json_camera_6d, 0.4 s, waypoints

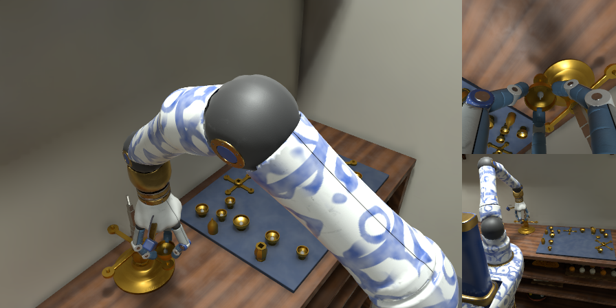R -133 192 866, 4 79 62, -86 -29 42, 35, tips 0 -23 146, 23 14 146, -23 13 146. Base. Camera 802, -3 -80 -60
{"arm": {"position": [-0.133, 0.192, 0.866], "rotation": [-0.507, 0.547, -0.666, -0.861, -0.286, 0.420], "gripper": 0.035, "thumb": [0.000, -0.023, 0.146], "index": [0.023, 0.014, 0.146], "middle": [-0.023, 0.013, 0.146]}, "base": [0.000, 0.000, 0.000]}

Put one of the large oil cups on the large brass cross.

{"arm": {"position": [-0.134, 0.194, 0.869], "rotation": [-0.507, 0.545, -0.668, -0.861, -0.292, 0.415], "gripper": 0.021, "thumb": [0.000, -0.012, 0.142], "index": [0.010, 0.005, 0.140], "middle": [-0.010, 0.006, 0.141]}, "base": [0.000, 0.000, 0.000]}
